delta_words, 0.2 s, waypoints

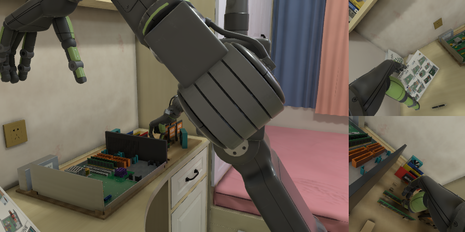R -85 461 1337, -7 100 3, -89 -7 44, 7, tips 14 36 124, 24 58 125, 7 58 125, -10 40 66, -21 39 60. L -207 57 500, 0 100 2, 96 0 -27, 96, tips 15 12 123, 21 -106 124, 4 -106 125, -13 -107 122, -28 -104 102. Base. Camera 531, 0 25 97, 100 1 0

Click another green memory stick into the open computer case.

R right 2 down 19 open 1t500500500i500500500r500500500l500500500 L right 0 B500500500
